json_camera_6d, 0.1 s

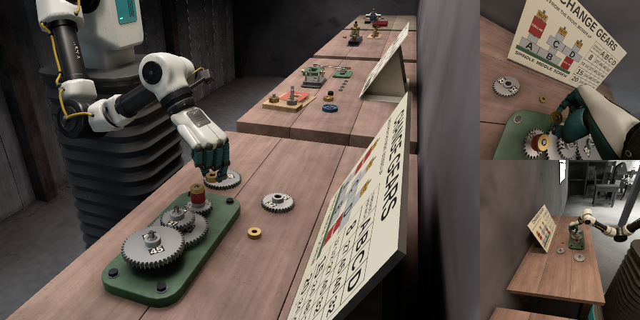R -55 27 782, 4 90 44, 75 26 -61, 13, tips 16 27 124, 16 64 125, 7 45 63, -10 42 56, -22 42 51. Base. Camera 1354, -3 -90 -44
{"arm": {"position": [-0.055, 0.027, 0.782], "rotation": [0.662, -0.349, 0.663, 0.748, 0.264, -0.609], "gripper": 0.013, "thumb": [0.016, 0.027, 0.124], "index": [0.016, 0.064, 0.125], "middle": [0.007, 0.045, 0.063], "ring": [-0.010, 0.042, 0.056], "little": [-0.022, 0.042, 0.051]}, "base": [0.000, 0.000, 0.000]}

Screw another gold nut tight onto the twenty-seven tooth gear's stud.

{"arm": {"position": [-0.055, 0.027, 0.782], "rotation": [0.663, -0.346, 0.664, 0.748, 0.264, -0.609], "gripper": 0.000, "thumb": [0.016, 0.039, 0.121], "index": [0.017, 0.053, 0.122], "middle": [0.007, 0.044, 0.064], "ring": [-0.011, 0.042, 0.056], "little": [-0.022, 0.042, 0.051]}, "base": [-0.006, -0.011, -0.080]}
